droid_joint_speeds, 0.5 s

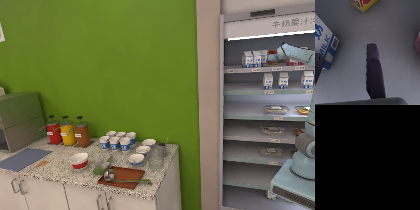R joints -42 -11 -74 81 -64 49 -150, 376 -407 665, 45 -82 -34, -88 -48 -1, 59. Torso joints 593. Base. Camera -117 1254 777, 73 -64 -25, -67 -74 -8

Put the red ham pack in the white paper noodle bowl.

[-0.12, 0.08, -0.13, -0.02, 0.06, -0.01, 0.02, 0.00, 0.000, 0.000, 0.000, 0.000]
